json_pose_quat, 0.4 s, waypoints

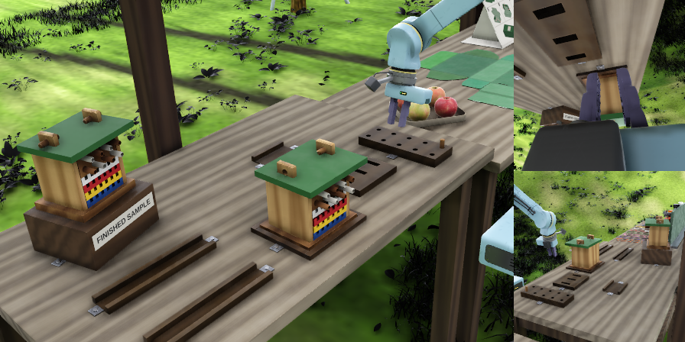R 446 172 164, 0 28 -96, -100 0 0, 19. Base. Camera -295 1334 771, 64 -60 -47, -71 -70 -8
{"arm": {"position": [0.446, 0.172, 0.164], "rotation": [0.100, -0.700, 0.700, 0.100], "gripper": 0.019}, "base": [0.000, 0.000, 0.000]}

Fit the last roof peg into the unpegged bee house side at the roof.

{"arm": {"position": [0.431, 0.091, 0.129], "rotation": [-0.063, -0.705, 0.704, -0.059]}}
